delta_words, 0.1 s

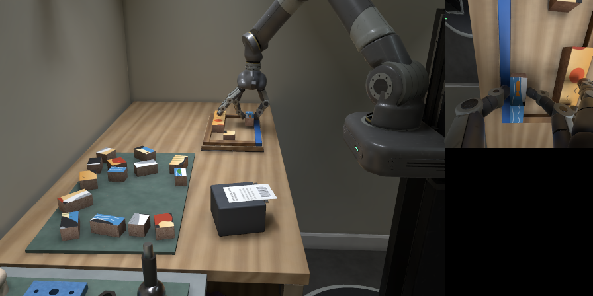R 109 457 1519, -4 100 0, -100 -4 6, 30, tips 0 -29 176, 30 116 164, 0 24 178, -30 116 165. Base. Camera 527, 0 37 93, 100 0 0

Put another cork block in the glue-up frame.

R right 1 down 8 away 1 tipaway 0 close 15t500502500m500497499r500500499
